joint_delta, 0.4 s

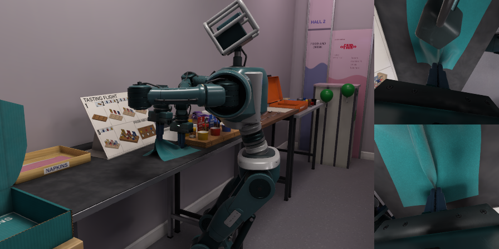R joints 95 32 -113 130 -101 72 30, 298 -96 853, 0 0 -100, 93 -36 0, 2. L joints 89 24 -92 115 -93 94 157, 363 56 924, 3 9 -100, -91 41 1, 2. Torso joints 370. Base. Camera -78 1413 1263, 22 -96 -19, -97 -23 0

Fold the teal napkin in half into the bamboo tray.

R508503508505514505498498 L505500505501507505500498
